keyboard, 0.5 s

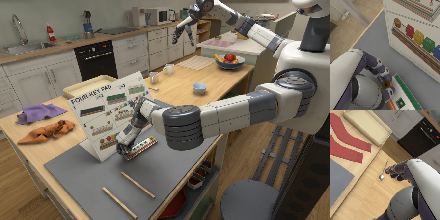R 93 232 1066, 0 100 0, -83 0 56, 96, tips 15 -12 123, 21 106 124, 4 106 125, -13 107 122, -28 104 102. L -183 586 608, 0 100 0, 84 0 54, 10, tips 19 -36 123, 23 -60 124, 7 -61 124, -10 -40 61, -21 -40 55. Base. Camera 633, -1 53 85, 100 3 0

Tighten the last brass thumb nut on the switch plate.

L> d2 f1 s2 e53 x10 thumb -6 28 15 index 2 -16 7 middle 1 -13 8 ring 0 -1 -3 little -1 -1 -3
